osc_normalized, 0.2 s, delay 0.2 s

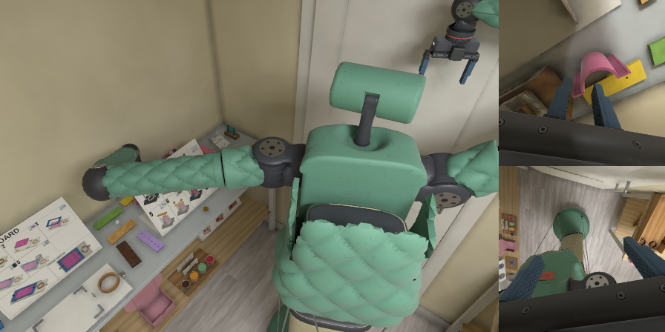R 347 -235 782, 0 0 -100, 0 -100 0, 110. L 324 957 124, 0 0 -100, -36 93 0, 29. Base. Camera -651 135 1289, 70 18 -69, 21 -98 -4

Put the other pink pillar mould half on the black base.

[0.003, 0.002, -0.001, 0.000, 0.000, 0.000, -1.00, 0.001, 0.002, -0.075, -0.008, 0.002, -0.001, 0.53, 0.000, 0.000, 0.000]
